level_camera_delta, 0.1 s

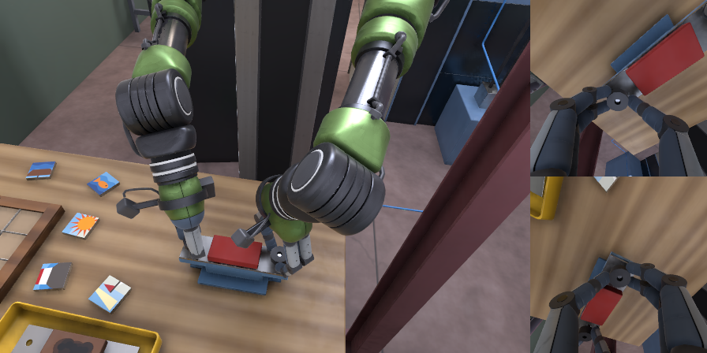R -103 481 302, 0 100 1, -39 -1 92, 20, tips 0 -19 145, 12 19 146, -12 18 146. L 40 481 281, 0 100 -1, -58 1 82, 21, tips 0 20 145, 12 -18 146, -12 -17 146. Base. Camera 558, 3 73 68, 100 -4 0

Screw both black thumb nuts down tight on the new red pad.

R499499499498516500485t500511496i500492498m500493498 L500499501501516499485t500488496i500507497m500506498 B500500500
